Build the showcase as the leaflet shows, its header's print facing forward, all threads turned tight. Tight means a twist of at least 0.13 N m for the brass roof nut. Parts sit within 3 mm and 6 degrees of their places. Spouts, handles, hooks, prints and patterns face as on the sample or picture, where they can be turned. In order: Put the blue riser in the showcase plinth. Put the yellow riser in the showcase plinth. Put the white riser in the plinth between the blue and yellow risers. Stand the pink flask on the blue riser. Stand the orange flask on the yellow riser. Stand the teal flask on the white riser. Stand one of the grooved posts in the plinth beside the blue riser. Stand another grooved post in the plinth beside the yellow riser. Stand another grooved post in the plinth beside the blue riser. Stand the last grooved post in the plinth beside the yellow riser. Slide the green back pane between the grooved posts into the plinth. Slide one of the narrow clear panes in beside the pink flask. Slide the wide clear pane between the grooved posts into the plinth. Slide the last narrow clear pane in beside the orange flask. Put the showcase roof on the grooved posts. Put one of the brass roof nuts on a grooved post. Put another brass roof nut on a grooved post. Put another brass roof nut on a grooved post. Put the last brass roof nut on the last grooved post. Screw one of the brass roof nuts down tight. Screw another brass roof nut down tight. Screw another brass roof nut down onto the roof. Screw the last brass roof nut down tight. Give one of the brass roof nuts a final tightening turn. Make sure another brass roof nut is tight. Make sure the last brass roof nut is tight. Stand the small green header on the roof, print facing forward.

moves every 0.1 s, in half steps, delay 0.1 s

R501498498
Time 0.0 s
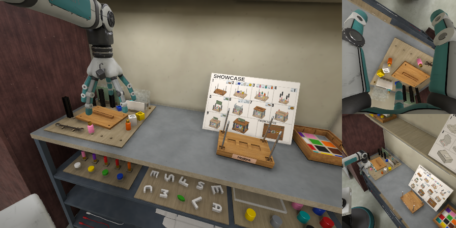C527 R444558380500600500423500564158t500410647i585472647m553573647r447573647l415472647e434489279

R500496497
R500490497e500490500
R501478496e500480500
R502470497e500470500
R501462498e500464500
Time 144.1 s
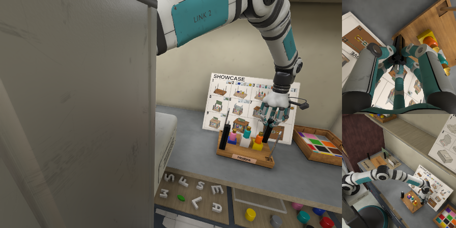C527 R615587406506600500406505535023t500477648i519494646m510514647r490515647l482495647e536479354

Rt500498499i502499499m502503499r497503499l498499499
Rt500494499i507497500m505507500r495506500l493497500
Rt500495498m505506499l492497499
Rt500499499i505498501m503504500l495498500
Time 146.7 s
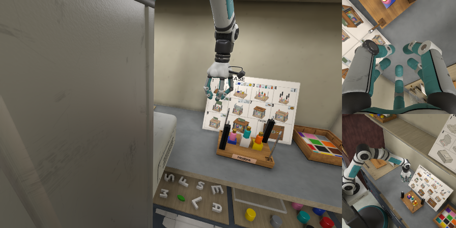C527 R547562419502600501405502532036t500474646i525492646m515521647r485521647l475492646e498441349

R378490519500498503500
R378492519
R378494519500498503500
R378494519502498504500
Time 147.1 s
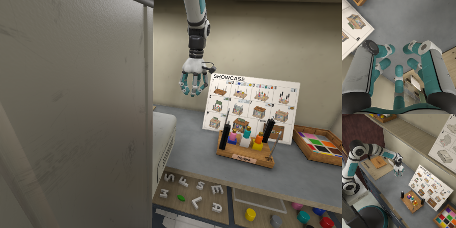C527 R520560423501600501405501532036t500474646i525492646m515521647r485521647l475492646e486437348

R378494519
R378496519
R378498519499498504500
R380496520
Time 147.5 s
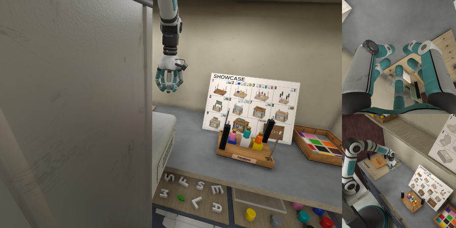C527 R497559427500600502405500531036t500474646i525492646m515521647r485521647l475492646e477435347

R380496520502498504500
R380498520502498504500
R380500520
R380500520
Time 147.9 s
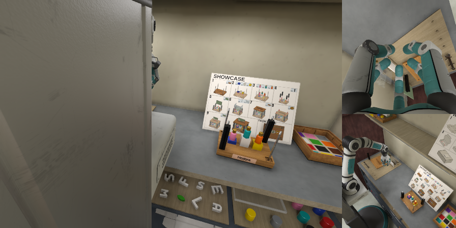C527 R466559432498600502404498530036t500474646i525492646m515521647r485521647l475492646e468435349

R380498520502498504500
R380498523
R380496523
R380498523499498504500
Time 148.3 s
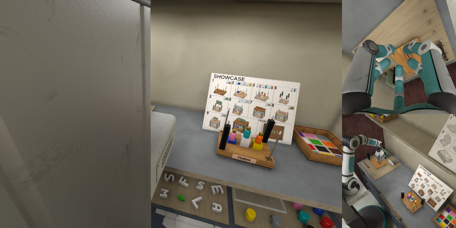C527 R439559437497600502404497529036t500474646i525492646m515521647r485521647l475492646e459438353

R379498521501498506500
R382500521
R382498521
R380498523502498504500
